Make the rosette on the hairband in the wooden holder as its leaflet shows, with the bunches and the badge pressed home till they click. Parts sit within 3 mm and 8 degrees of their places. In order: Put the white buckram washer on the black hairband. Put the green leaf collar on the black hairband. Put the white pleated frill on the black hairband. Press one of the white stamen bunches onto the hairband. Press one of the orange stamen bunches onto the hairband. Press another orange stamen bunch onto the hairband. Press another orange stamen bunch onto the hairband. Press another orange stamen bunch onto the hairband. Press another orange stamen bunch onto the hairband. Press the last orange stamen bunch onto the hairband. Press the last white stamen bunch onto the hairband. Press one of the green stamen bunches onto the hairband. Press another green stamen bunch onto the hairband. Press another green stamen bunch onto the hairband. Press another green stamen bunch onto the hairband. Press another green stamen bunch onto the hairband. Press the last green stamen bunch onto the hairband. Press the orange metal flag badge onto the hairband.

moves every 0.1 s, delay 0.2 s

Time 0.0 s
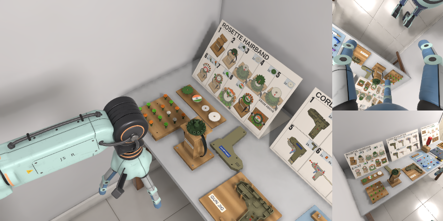C550 R478692353501600501429500570142t500418647i571541647m429541647e401640314

hold
B503500499
B511500496
B523499492
B534498488
B544498485
B552498482
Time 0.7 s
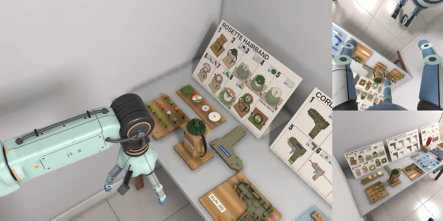C550 R485691357501600501431500572142t500418647i571541647m429541647e407640320

B558498480
B562497478
B565496477
B565496477
B563497478
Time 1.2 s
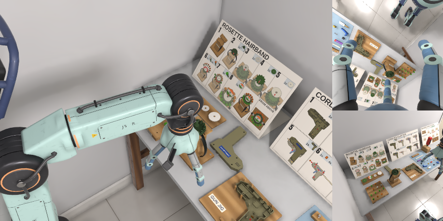C550 R513692372501600501437500577142t500418647i571541647m429541647e432640341

B558498480
B553498482
B545498484
B536498487
B525499491
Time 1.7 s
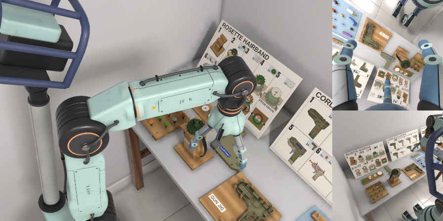C550 R541692384501600500443500582142t500418647i571541647m429541647e457640359

B514499495
hold
hold
hold
hold
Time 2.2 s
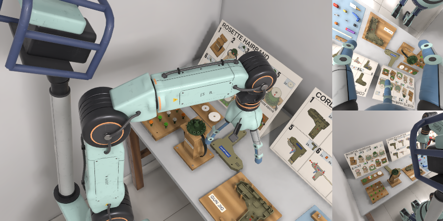C550 R547692386501600500444500583142t500418647i571541647m429541647e464640363

hold
hold
hold
R500499500
R500494500e500494500
R500486500e500486499
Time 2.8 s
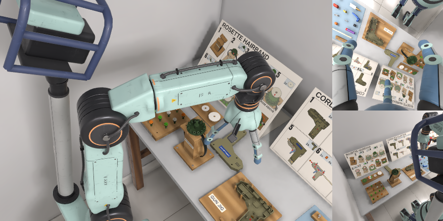C550 R547692386501600500444500583142t500418647i571541647m429541647e464640363

R500479500e500481499
R500474500e501480499
R500476500e501480500
R500478500e501480500
R501479500e500480500
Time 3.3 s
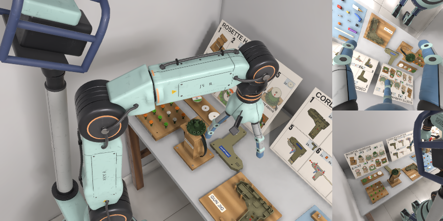C550 R547681386501600501444500583142t500418647i571541647m429541647e464631363

R501479500e500480500
R500481500e500480499
R500483501e499479499
R500488500e499478499
R500495500
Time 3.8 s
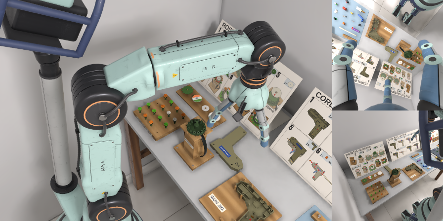C550 R547670386501600501444500583142t500418647i571541647m429541647e464619362

hold
hold
hold
hold
R501493502t500505500i495497500m505497500
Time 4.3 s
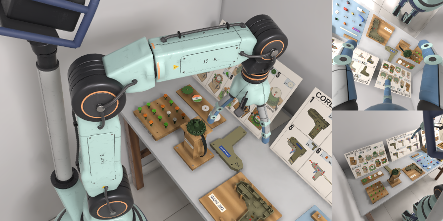C550 R547668386501600500444500583142t500418647i571541647m429541647e464616362

R500490505t500512500i490494500m510494500
R498502517500501500500i490494500m510494500
R498518530t500510499i491495499m509495499
R498527538500503500500t500507500i491495500m509495500
R498531540500505500500t500506500i490495500m510495500
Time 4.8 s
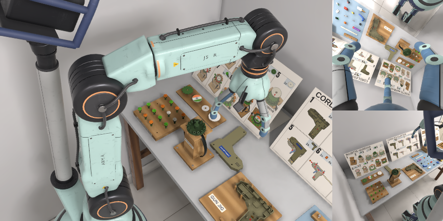C550 R547668392501600500445500583125t500429647i561535647m439535647e466616362

R497533540501506500500t500505500i490494500m510494500
R497534539501506500500t500506500i490494500m510494500
R498535539501506500500t500507500i490494500m510494500
R498535540501506500500t500508500i490494500m510494500
R498535539501506500500t500509500i490494500m510494500
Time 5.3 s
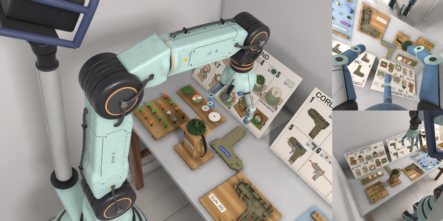C550 R546685413501600500453501588097t500439647i547527647m453527647e474618367

R498535538501506500500t500509500i490494500m510494500
R498535538501506500500t500509500i489494500m511494500
R498535539501506500500t500510500i489494500m511494500
R498535539501506500500t500512500i491495500m509495500
R498535538501506500500t500512500i495497500m505497500
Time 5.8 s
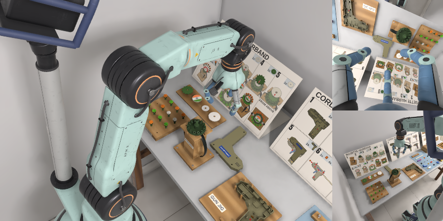C550 R545705435500600500463500593066t500452647i532519647m468519647e484622378

R498535538501506500500t500512500i497498500m503498500
R498537538501506500500t500503499i495497498m505497498
R498537538501506499500t500511496i483490493m517490493
R498537538501506499500t500503499i496498499m504498499
R498537537501507500500t500513497i488493495m512493495
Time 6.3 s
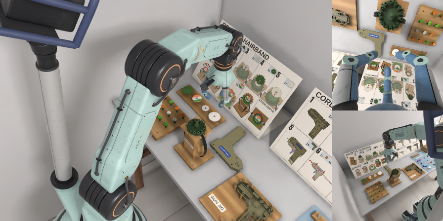C550 R543725456500600500474500597042t500467646i524514646m477514646e493632395

R498538537500507500500t500499502i509505503m491505503
R499539536501506500500t500499502i508505503m492505503
R499539535501506500500
R498540534501506500500
R499541532501505499500
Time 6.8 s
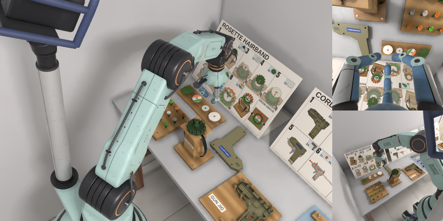C550 R542745476500600499486500599036t500472646i522512646m478512646e500647412

R499538525501503499500
R500533517501502500500
R500526509
R500517503
R500509500
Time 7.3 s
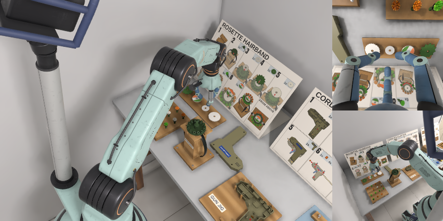C550 R542766490500600499493501600040t500472647i524514647m476514647e503663424

hold
hold
R501500500
hold
hold
hold
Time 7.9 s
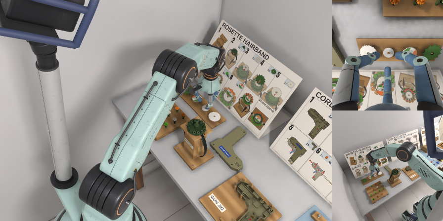C550 R542769490500600500493500600040t500472647i524514647m476514647e504664424

R500508501
R500516502
R500522502
R500523502
R500518501
R500508500
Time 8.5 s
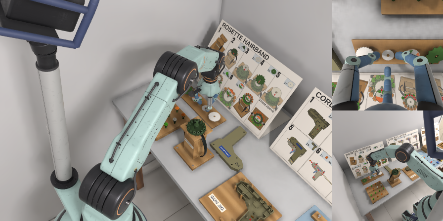C550 R542776491500600500493500600040t500472647i524514647m476514647e505669427

hold
hold
hold
hold
Rt500505500i496497500m504497500
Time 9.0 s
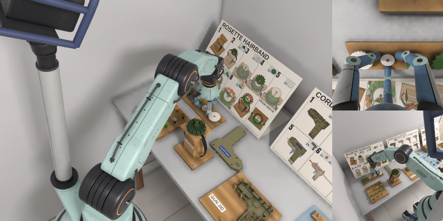C550 R542780491500600500493500600040t500472647i524514647m476514647e505670427

hold
Rt500505500i496497500m504497500
Rt500503499i496498499m504498499
Rt500503499m504498499
Rt500503499i496498499
R500496500t500503499
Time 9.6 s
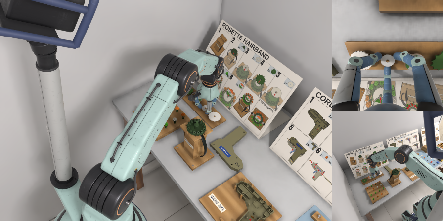C550 R542780491500600500493500600031t500477647i521512647m480511646e505670427

R500488500
R500476498i496498498
R498464494
R496456486
R494454477
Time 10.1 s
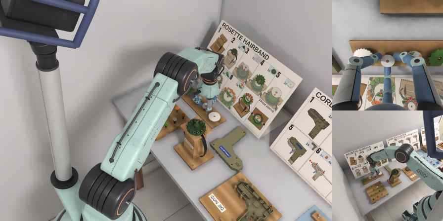C550 R542772491500600500493500600029t500477646i520512647m481511646e503664424

R492456470
R490459465i499497499m502499499
R489463461
R488467458
R488470457
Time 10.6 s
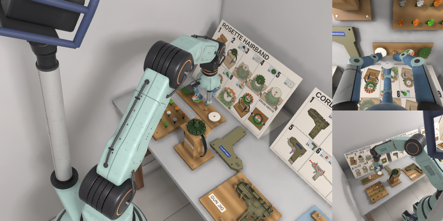C550 R537749476500600501493499600027t500478646i519511646m483510646e497641408

R487471456
R487473455
R487474454
R488478456
R489484461
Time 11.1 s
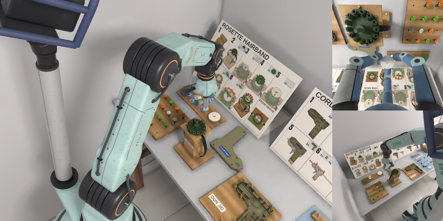C550 R530733452501600501493499600026t500478646i519511646m484510645e486625387

R492495473
R496505488
R499508497
R501506500
R501503500499500500500
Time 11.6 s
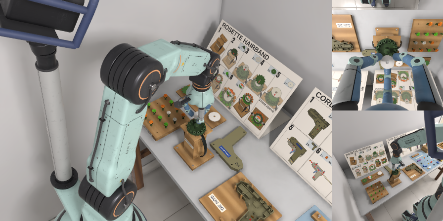C550 R526729437500600501493499600026t500478646i519511646m484510645e481621378

hold
hold
hold
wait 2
R499501500498500503500
R499502500495500506500
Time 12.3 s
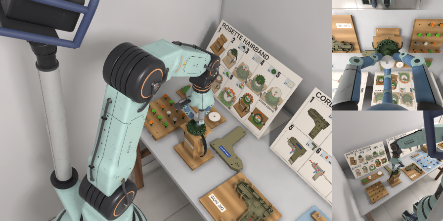C550 R526730437500600500493500600026t500478646i519511646m484510645e481621378

R501504500494500507500
R501504500494500506500
R500503500494500506500
R500503500494500507500
R500503501494500507500
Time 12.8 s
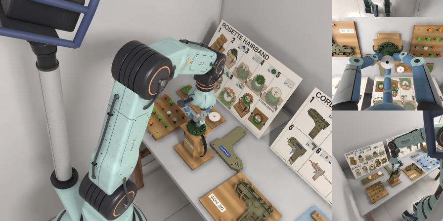C550 R526731437490599491492509599026t500478646i519511646m484510645e486625385

R500504501495500506500
R500505500497500504500
R500506500
R500507500
R500507500
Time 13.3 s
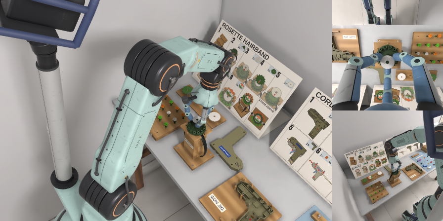C550 R526733437480596482491516598026t500478646i519511646m484510645e491628390

R500505500
R500503500
hold
hold
Ri499498500
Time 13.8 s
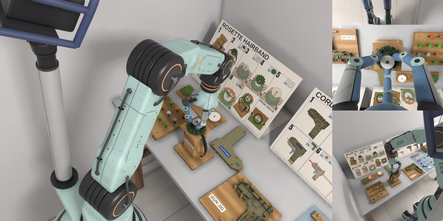C550 R526736437480596483491516598026t500478646i519511646m484510645e492629391

R500499500t500501500i500499500
R500498500t500499500i501501500m499501500
R501497501t500496500i503502500m497502500
R502491502t500494500i504502500m495503500
R503486507t500483500i515508500m484509501
R503486521500500499500t500484500i514508500m483509501
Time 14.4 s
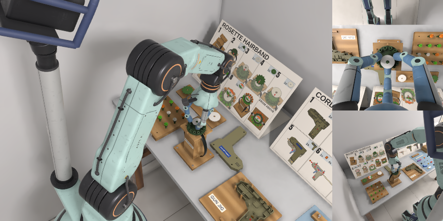C550 R526735437480596482491516598031t500475646i521512646m482510645e491629390

R503492537501500498500m486508501
R501502548502500497500
R498512551503500497500t500499500
R497517552504500496500
R497520552505500496500
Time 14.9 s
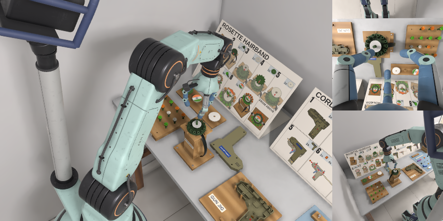C550 R527731454483597484491515599066t500458646i535520646m465520646e494635400

R497521551505500496500
R497523550504500496500
R496524549504500496500
R496525549505500496500
R496526549505500496500
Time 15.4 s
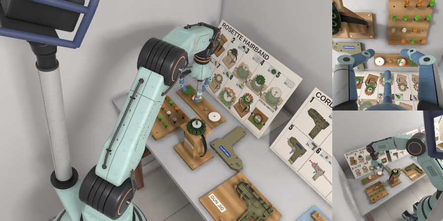C550 R525743482490599490492509599066t500458646i535521646m465520646e495650418

R497528547505500495500
R497530546504500495500
R497532543504500496500
R497535535504500497500
R498535526503500498500
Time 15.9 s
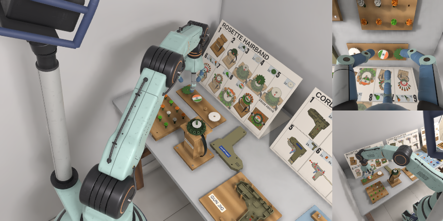C550 R523757508497600497492503600066t500458646i535521646m465520646e494672435

R500527514
R501519505
R501510501501500499500
R500504500
R500502500
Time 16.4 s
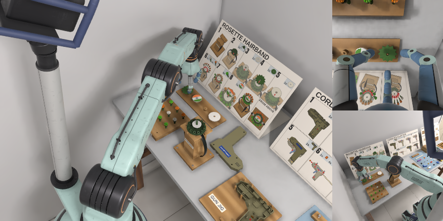C550 R523772518500600499492501600066t500458646i535521646m465520646e493686440

hold
hold
hold
hold
R500505500
R499511500
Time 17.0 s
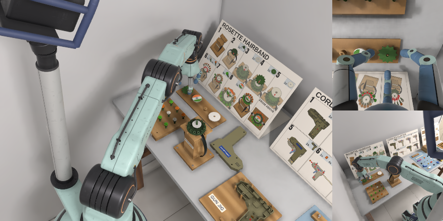C550 R523772518500600500492500600066t500458646i535521646m465520646e493685440

R499515500
R500515500
R500510500
R500505500
hold
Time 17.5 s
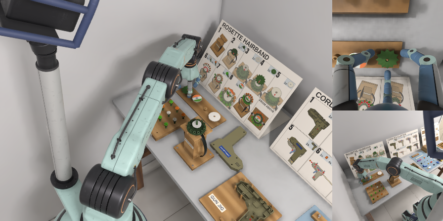C550 R523779518500600500492500600066t500458646i535521646m465520646e494689441

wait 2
Rt500505500i496498500m504498500
hold
Rm504498500
Rt500505500i496498500m504498500
Rt500502500i498499500m502498500
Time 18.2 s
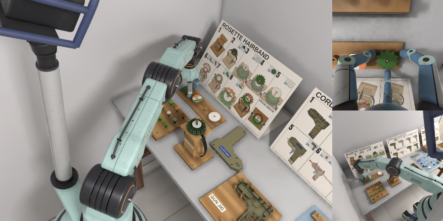C550 R523779518500600500492500600060t500462646i533519646m467519646e494689441

Rt500503499i497498499m503498499
Rt500503499i496498499m504498499
hold
R500496500i497498500
R500489500
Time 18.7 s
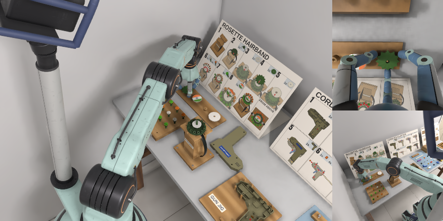C550 R523779518500600500492500600054t500465646i530518646m470517646e494689441

R500479494
R500469485
R501462474
R502463465
R502465460
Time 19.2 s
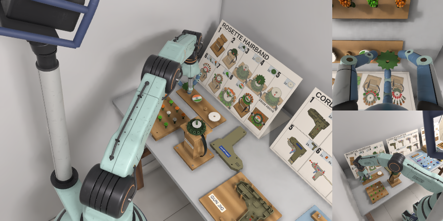C550 R523766512501600500492500600054t500465646i530518647m470518646e494673435

R501467457
R501469457
R502470455
R502471455499500501500
R502472454
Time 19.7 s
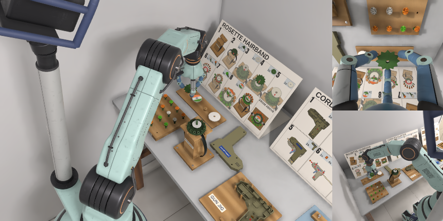C550 R524749489501600501492499600054t500465646i530518647m470518646e492647417

R502473454
R502473454
R502474453
R502476453
R502477453
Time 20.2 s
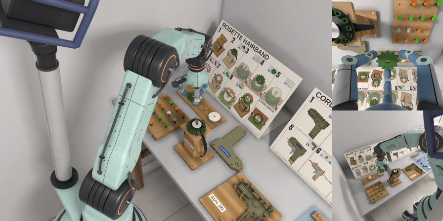C550 R525734463500600501492499600054t500465646i530518647m470518646e487630395

R502479451
R502487455
R502498463
R501507477t500502500m502498500
R501511491
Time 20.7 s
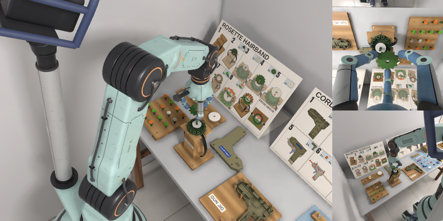C550 R525726439500600501492499600054t500465646i530518647m470518646e480621377

R501510498
R501506500
hold
hold
hold
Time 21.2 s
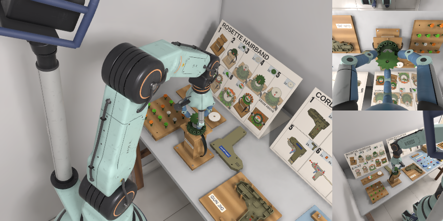C550 R526730436500600500492500600054t500465646i530518647m470517647e481621378

hold
R500501500
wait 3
R500504500
R499508500500501500500
R499508501
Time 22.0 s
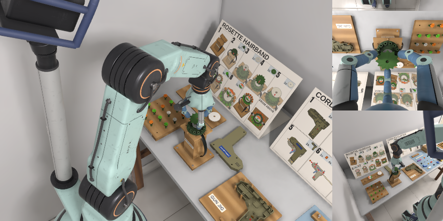C550 R526730436500600500492500600054t500465646i530518647m470517647e481621378

R500507501
R500509500
R500510500
R500509500
R500507500
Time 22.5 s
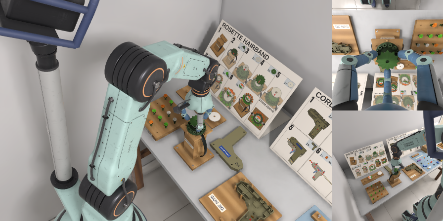C550 R526735437500600500493500600054t500465646i530518647m470517647e483622380

hold
hold
hold
Rt500501500i499499500m501499500
R500499500t500499500i500499500m501500500
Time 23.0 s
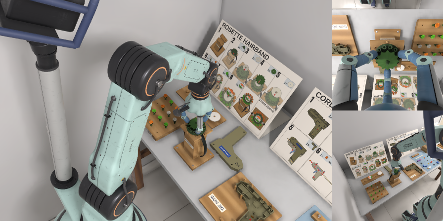C550 R526737437500600500493500600054t500465647i530518646m470517647e483623381

R500498500t500498500i502501500m498501500
R500497500t500496500i504502500m496502500
R500492500t500494500i505504500m494504500
R501485501t500496500i504503500m495503500
R505478508m497502500
R510477518
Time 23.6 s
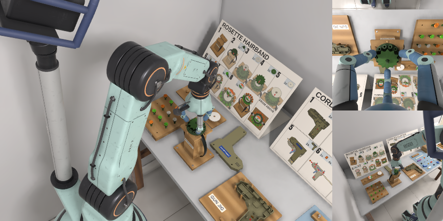C550 R526734437500600500493500600063t500460647i534520647m466520647e482622379

R516492529
R521512536
R522525538
R521530536
R519532534
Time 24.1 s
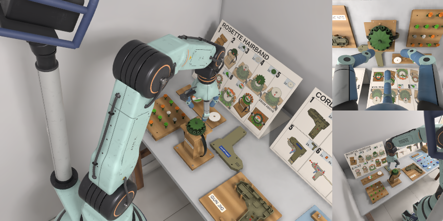C550 R534731450500600500493500600067t500459647i536521647m464521647e490628391

R519533533
R519535532
R518537531
R516539528
R514540525
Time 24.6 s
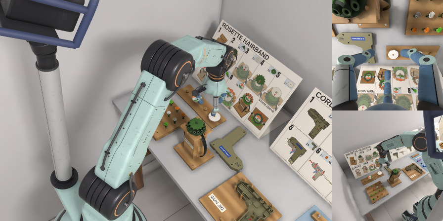C550 R544750469499600499493501600067t500459647i536521647m464521647e502645409

R510537519
R506533512
R503525505
R501515501
R500508500501499500500
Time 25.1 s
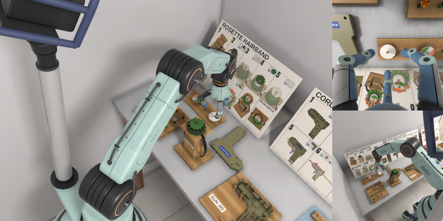C550 R550769479500600499493501600067t500459647i536521647m464521647e508661419

R500503500
hold
R500500500
hold
hold
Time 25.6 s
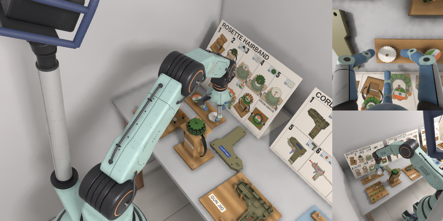C550 R550772479500600500492500600067t500459647i536521647m464521647e508662419

hold
R500505499
R500511499
R500515499
R500515500
R500510500
R500505500
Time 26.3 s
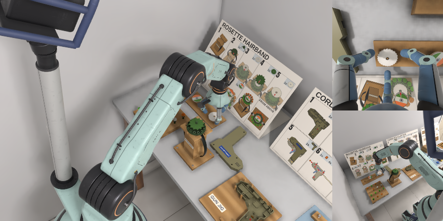C550 R550778479500600500492500600067t500459647i536521647m464521647e509665421

hold
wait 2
Rt500510500i491494500m510495500
Rt500503499i496497499m504498499
Rt500504500i497498500m504498500
Rt500505500i496498500m504497500
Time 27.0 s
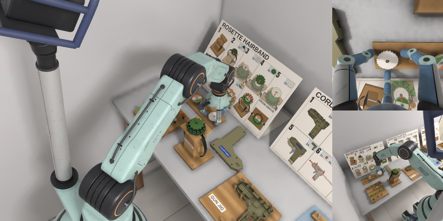C550 R550779479500600500492500600059t500463647i532519647m467519647e509665421

Rt500504500i496498500m504498500
Rt500504500
Ri497498499m503498499
Rt500502499
R500496500t500503499i496498499m504498499
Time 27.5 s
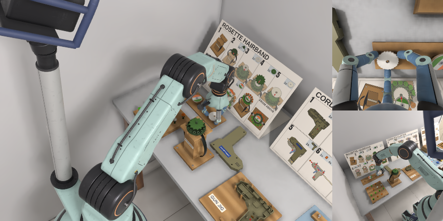C550 R550779479500600500492500600050t500467647i529517647m472517647e509665421

R500488500i497498499
R499477498
R497465495m503498499
R494457490
R490453484
